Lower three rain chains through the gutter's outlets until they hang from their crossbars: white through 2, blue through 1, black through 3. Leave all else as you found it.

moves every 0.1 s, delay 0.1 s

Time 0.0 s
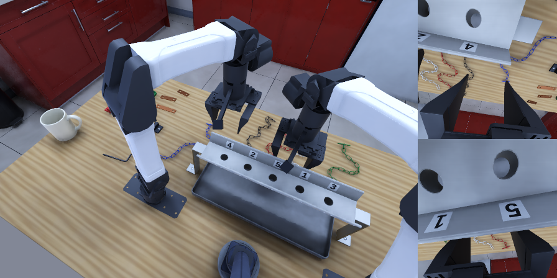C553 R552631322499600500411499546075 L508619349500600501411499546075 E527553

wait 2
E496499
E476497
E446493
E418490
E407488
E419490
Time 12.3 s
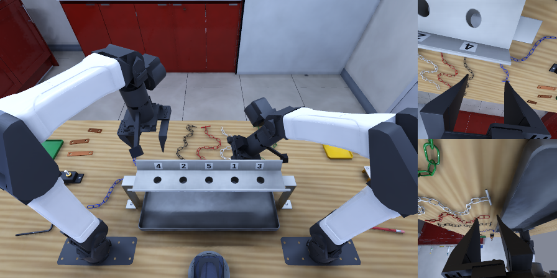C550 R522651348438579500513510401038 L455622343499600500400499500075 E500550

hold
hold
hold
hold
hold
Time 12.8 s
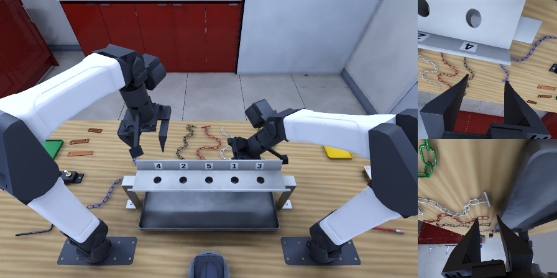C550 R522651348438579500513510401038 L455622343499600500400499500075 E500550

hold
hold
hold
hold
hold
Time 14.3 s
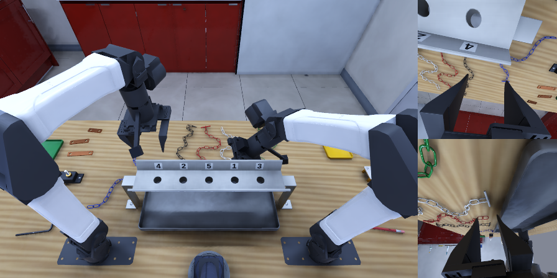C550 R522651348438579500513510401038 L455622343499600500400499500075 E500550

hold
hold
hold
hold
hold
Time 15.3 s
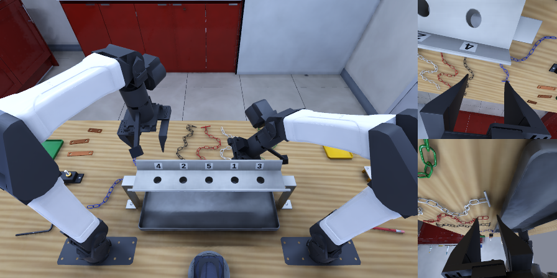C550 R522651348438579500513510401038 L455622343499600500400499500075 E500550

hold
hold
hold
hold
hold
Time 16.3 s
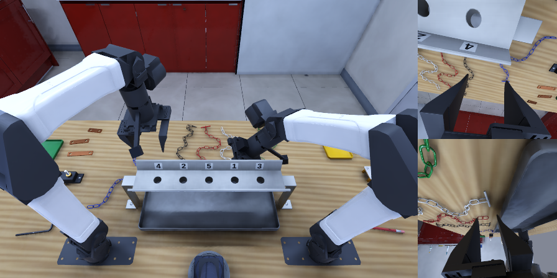C550 R522651348438579500513510401038 L455622343499600500400499500075 E500550

hold
hold
hold
hold
hold
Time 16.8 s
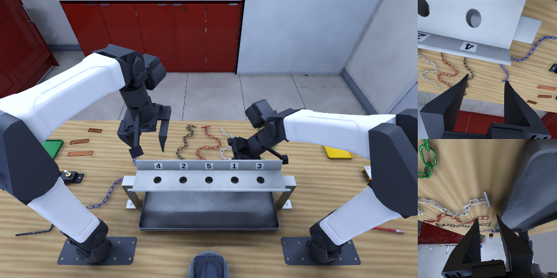C550 R522651348438579500513510401038 L455622343499600500400499500075 E500550

hold
hold
hold
hold
hold
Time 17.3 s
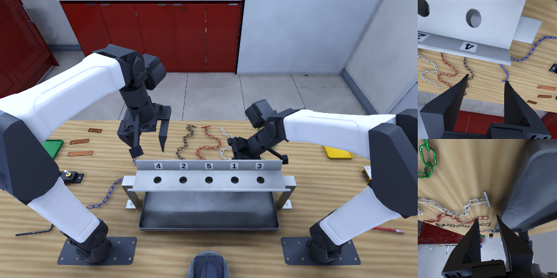C550 R522651348438579500513510401038 L455622343499600500400499500075 E500550

hold
hold
hold
hold
hold
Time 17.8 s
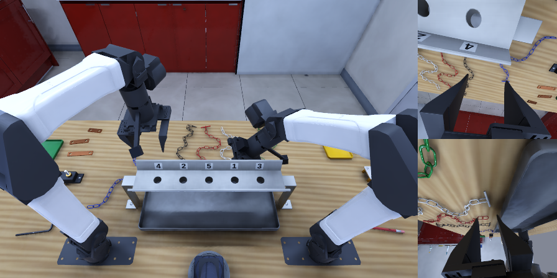C550 R522651348438579500513510401038 L455622343499600500400499500075 E500550

hold
hold
R500502500501498500493
R501506499501496500484
R502511498500495501500
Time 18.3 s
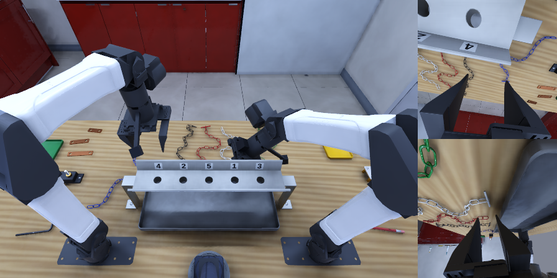C550 R522651348438579500514510401031 L455622343499600500400499500075 E500550

R502515498500495501500
R502516498
R501515499500497500500
R500511500
R500506501500499501497
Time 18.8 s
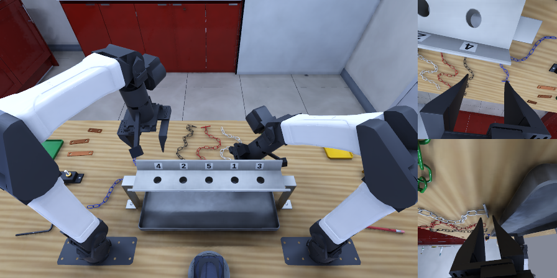C550 R523657347438579496519510402022 L455622343499600500400499500075 E500550

hold
R499502501
hold
R500501502501500500481
hold
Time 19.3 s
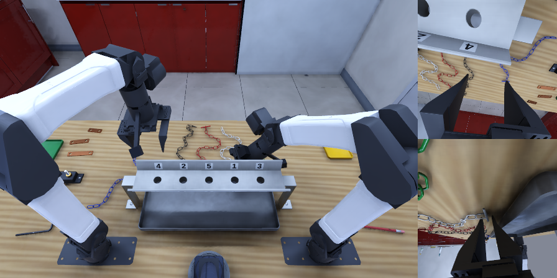C550 R523659346438578495520509402019 L455622343499600500400499500075 E500550

hold
hold
R499501507
hold
hold
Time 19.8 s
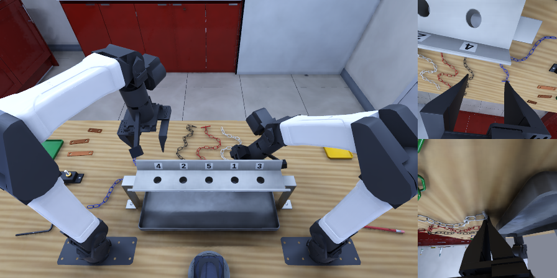C550 R523659346438578495519509402003 L455622343499600500400499500075 E500550

hold
hold
hold
hold
hold
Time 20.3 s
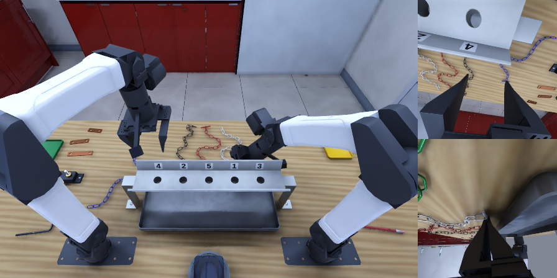C550 R523659346438578495519509402003 L455622343499600500400499500075 E500550

hold
hold
hold
hold
hold
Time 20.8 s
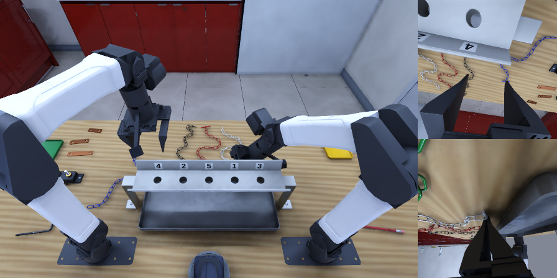C550 R523659346438578495519509402003 L455622343499600500400499500075 E500550

hold
R499496505501500500500
R497489510499502502500
R492472519496506505500
R488455527491510509500
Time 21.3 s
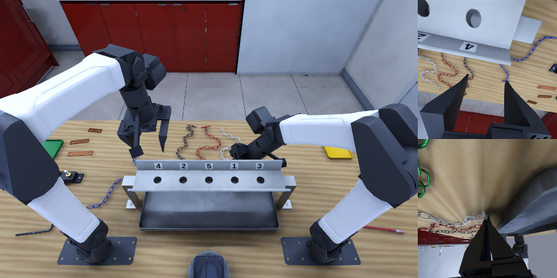C550 R522657348437578495519509402003 L455622343499600500400499500075 E500550

R485440533488513512500
R484432536485515514500
R483430537484516515500
R482431538483517516500
R483432539483518517500
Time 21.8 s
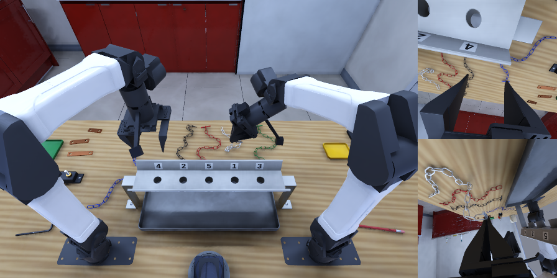C550 R516631363423564497498493400003 L455622343499600500400499500075 E500550

R485435539483517517500
R487438538483517516500
R488442536483516516500
R490446533484516515500
R491450532486514514500
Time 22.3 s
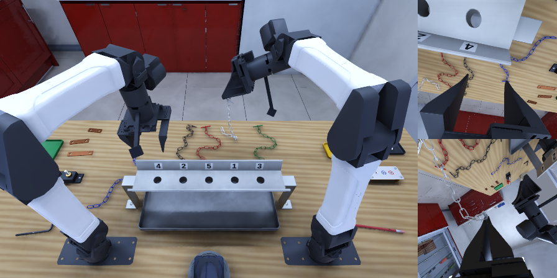C550 R509601382410542507476464410003 L455622343499600500400499500075 E500550

R493457528488513512500
R494465523490511511500
R495472518492509509500
R496478514494506507500
R497482510495505506500
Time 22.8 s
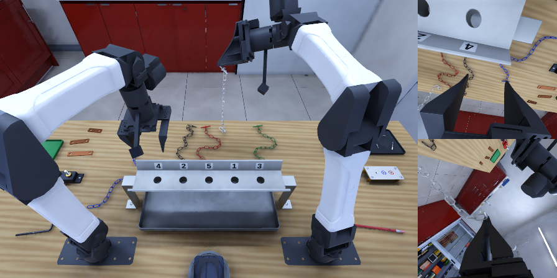C550 R506583394406527520468443424003 L455622343499600500400499500075 E500550

R498485505496504504500
R497486499498502503500
R496485493499501503500
R495481486498501503500
R493474480498501503500
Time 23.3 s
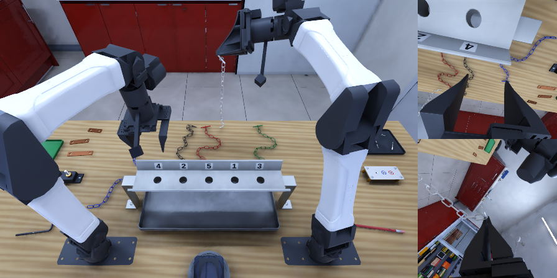C550 R504576395405523523468436430003 L455622343499600500400499500075 E500550

R491469473497500504500
R489465468496500504500
R487459462496500505500
R485454456495500506500
R484448451494500506500
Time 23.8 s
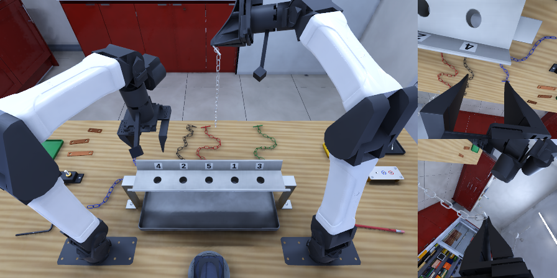C550 R500562382404518522472431433003 L455622343499600500400499500075 E500550

R484446450494500506500
R484446449494501507500
R483448447493501507500
R484450445493500507500
R485454446494500506500
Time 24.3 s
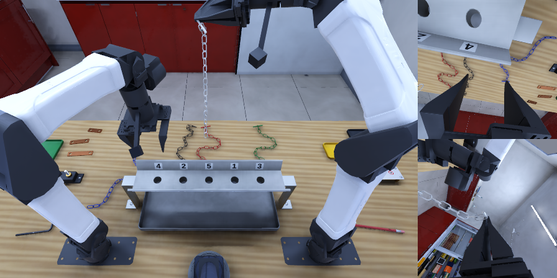C550 R492538359403510521479422440003 L455622343499600500400499500075 E500550

R485462446494500506500
R484471450494500505500
R485481453494499504500
R487487456496499504500
R488494461497499503500
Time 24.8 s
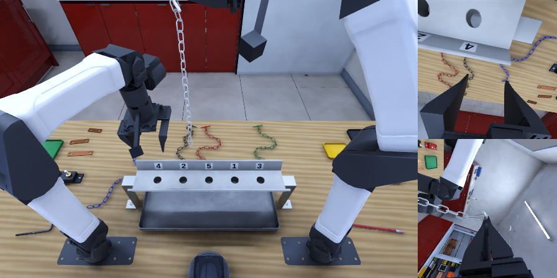C550 R484522335402503519487416448003 L455622343499600500400499500075 E500550

R490498466498499503500
R492503472
R493507477499499502500
R494508484
R495507489
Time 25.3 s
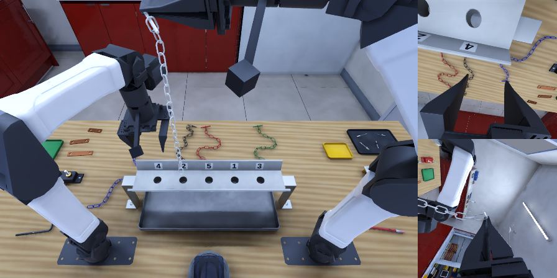C550 R480522320401501517490414450003 L455622343499600500400499500075 E500550

R497505493
R498502496
R499500498
hold
hold
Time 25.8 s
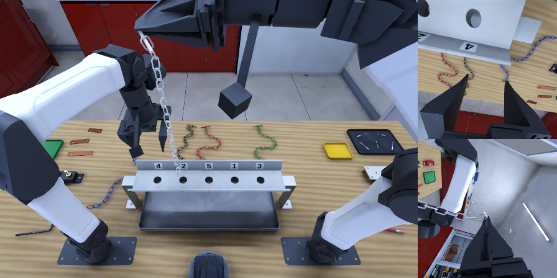C550 R478526317401501517490414451003 L455622343499600500400499500075 E500550

hold
hold
hold
hold
hold
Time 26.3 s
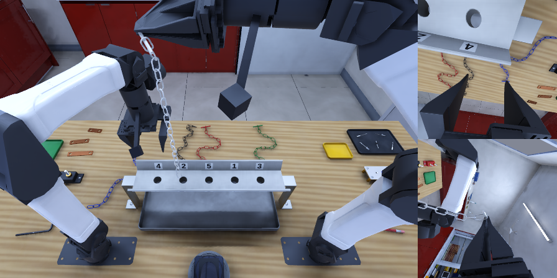C550 R478526317401502517490413451003 L455622343499600500400499500075 E500550

hold
hold
hold
hold
hold
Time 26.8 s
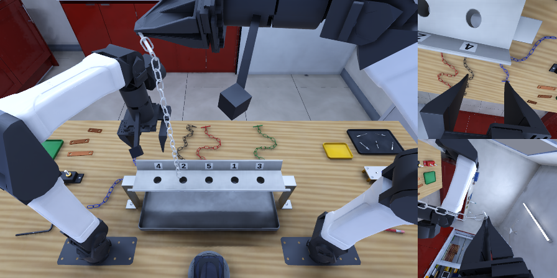C550 R478526317401502517490413451003 L455622343499600500400499500075 E500550

hold
hold
R501499501
R501501502
R501503502
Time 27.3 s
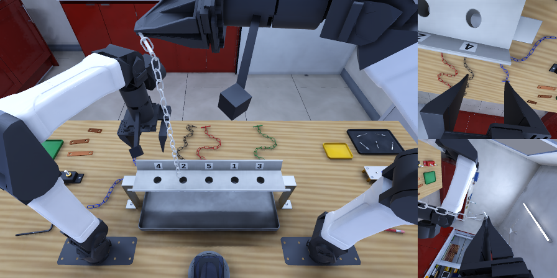C550 R478526317401501517490414451003 L455622343499600500400499500075 E500550

R501504503
R501504503
R502504502
R502504502
R502504502
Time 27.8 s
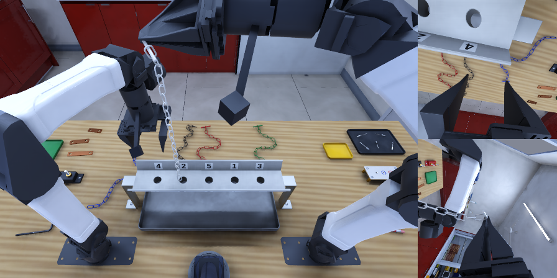C550 R479529318401501517490414451003 L455622343499600500400499500075 E500550

R502504502
R502504502
R501504503
R501504503
R500505504
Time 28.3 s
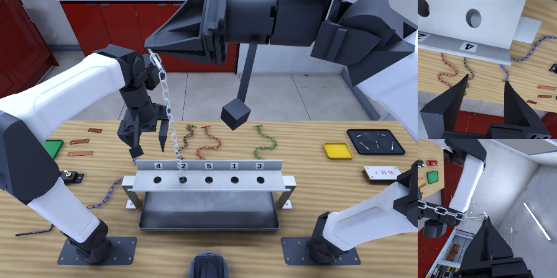C550 R479532319401501517490413451003 L455622343499600500400499500075 E500550

R499507504
R499509503
R500512501
R501515499
R502518497
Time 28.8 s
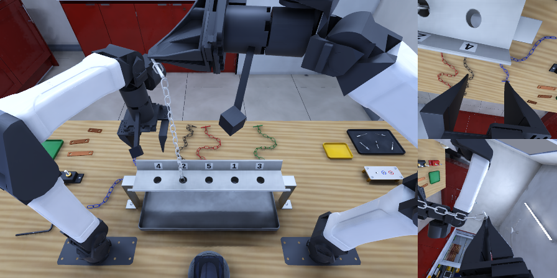C550 R479537321401501517490414451003 L455622343499600500400499500075 E500550

R502522496
R502526496
R502531497
R501531498
R500521500
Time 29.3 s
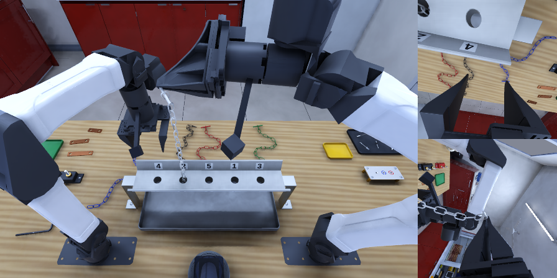C550 R480549320401501517491414451003 L455622343499600500400499500075 E500550

R500509500
R500500500
hold
hold
hold
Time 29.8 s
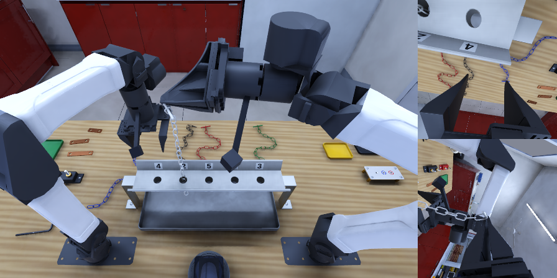C550 R480555319401501517491413451003 L455622343499600500400499500075 E500550

R499502500500501500500
R498509500499501498500
R497522501498503494500
R496535501497505489500
R495544501496506486500
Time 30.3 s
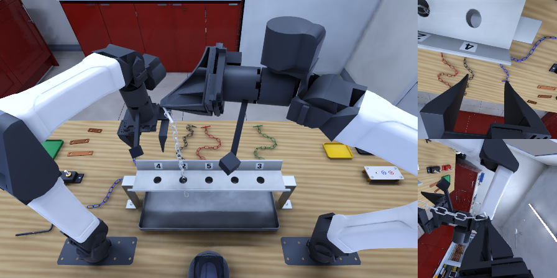C550 R479559320402505518487413452003 L455622343499600500400499500075 E500550

R495548501495506486500
R494548502495506486500
R494549502496506485500
R493550502496506485500
R493551502496506485500
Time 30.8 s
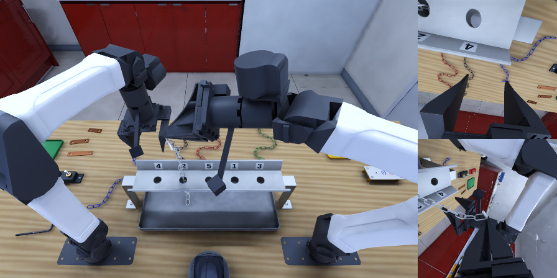C550 R477580320407528526464415461003 L455622343499600500400499500075 E500550

R494551502495506485500
R495549502495506485500
R496544501495506487500
R497537500496505489500
R498525500498503493500
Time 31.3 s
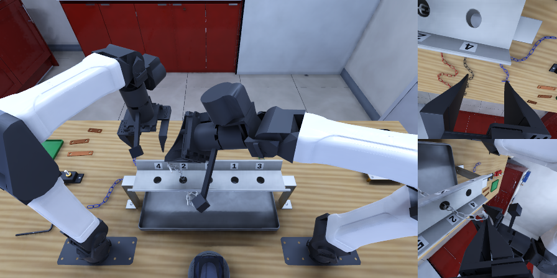C550 R474602321419550531442424471003 L455622343499600500400499500075 E500550

R498515500499502496500
R499508500499501498500
hold
hold
hold
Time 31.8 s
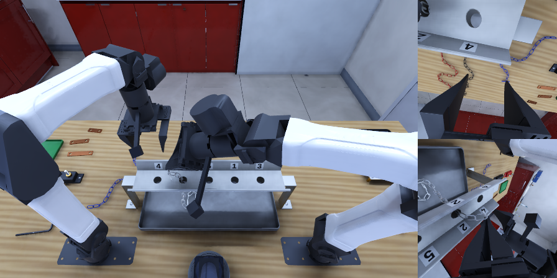C550 R473609321423556532436428473003 L455622343499600500400499500075 E500550

hold
hold
hold
hold
hold
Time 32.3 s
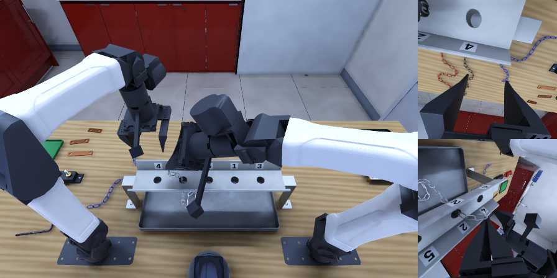C550 R473609321424556532436428473003 L455622343499600500400499500075 E500550

hold
hold
hold
hold
hold
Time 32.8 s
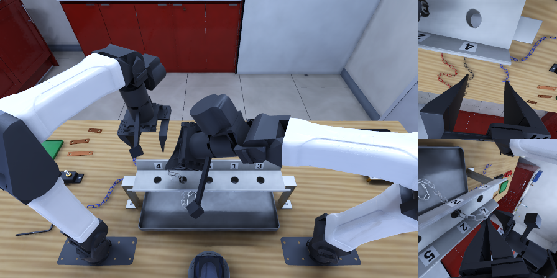C550 R473609321424556532436428473003 L455622343499600500400499500075 E500550

hold
hold
hold
hold
hold
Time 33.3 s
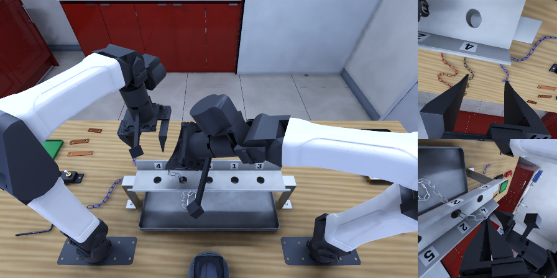C550 R473609321424556532436428473003 L455622343499600500400499500075 E500550

hold
hold
hold
hold
hold
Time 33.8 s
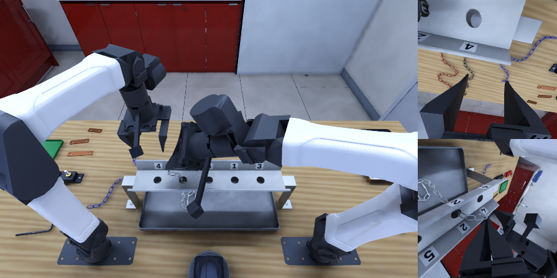C550 R473609321424556532436428474003 L455622343499600500400499500075 E500550

hold
hold
hold
hold
hold
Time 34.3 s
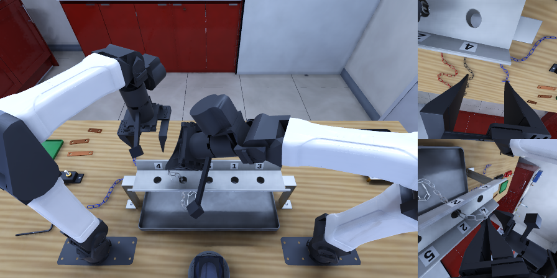C550 R473609321424556532436428474003 L455622343499600500400499500075 E500550

hold
hold
hold
hold
hold
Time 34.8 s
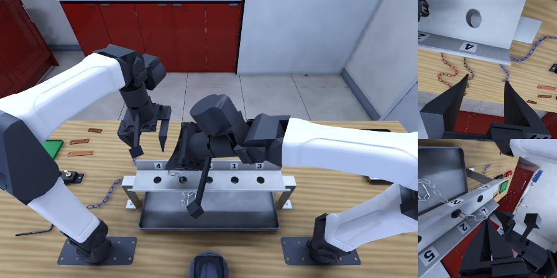C550 R473609321424556532436428474003 L455622343499600500400499500075 E500550

R500502500
R501504500
R501507500
R502510501
R503512501
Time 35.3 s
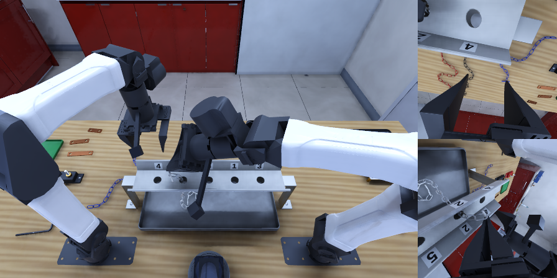C550 R474611321424557532435428474003 L455622343499600500400499500075 E500550

R503514501500501502500
R503514501
R502510501
R501506500499500501515
R501505499
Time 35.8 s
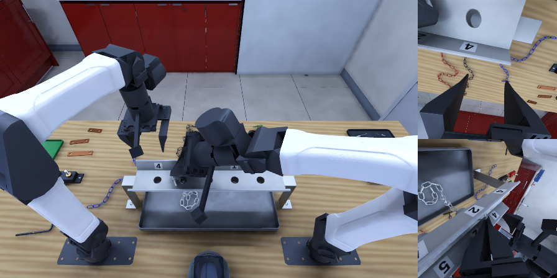C550 R475617322423555533436427474003 L455622343499600500400499500075 E500550

hold
R501502500
hold
hold
hold
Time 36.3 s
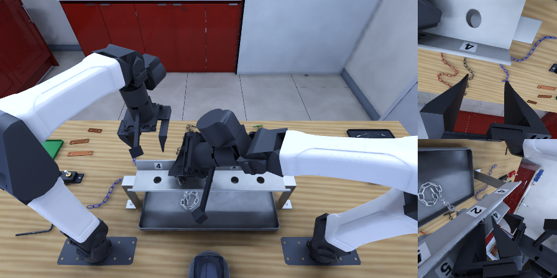C550 R475617322423555533437427475018 L455622343499600500400499500075 E500550

hold
hold
R506497496 L496503505
R513491494 L491506512500500499493
R522474490 L482514525500500498500
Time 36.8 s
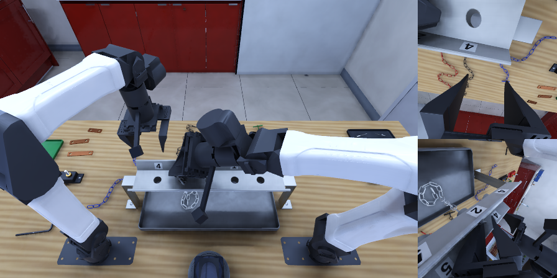C550 R476617321423555533437427475018 L455622343499600500400499500075 E500550

R529461490500500499500 L473522536500500498490
R539464506502502495500 L468531541500501497500
R549479524503505490500 L466537541500501497496
R555495535504507487500 L467541539500501497500
R558504536505507486500 L470543535500501497497
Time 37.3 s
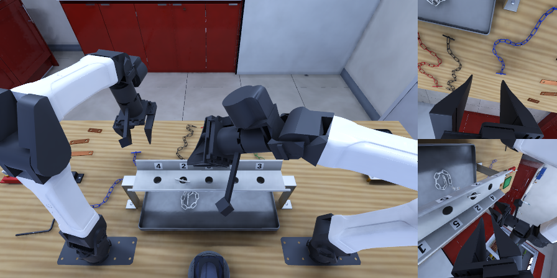C550 R491604323428559537432431475018 L443633359503600500400503500059 E500550

R561509533506507485500 L475541529
R563510528506507485500 L480536523
R564511526506508485500 L487526515499500499500
R565512524505508484500 L493516508
R566513522505508483500 L497508504
